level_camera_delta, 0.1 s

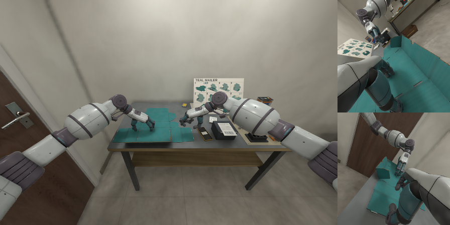R 132 494 554, -20 98 2, -97 -20 9, 29, tips 24 24 133, 25 92 135, 8 54 93. L -177 537 584, 1 99 14, -100 2 -4, 88, tips 21 -4 153, 30 -112 155, 6 -112 154. Base. Head 0 34. Camera 560, 0 56 83, 100 0 0

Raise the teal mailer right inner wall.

R511547503500500499499t500500500i500500499m500500500 L499513500499500500485t503496500i501503501m500500500 B500500500 E499500
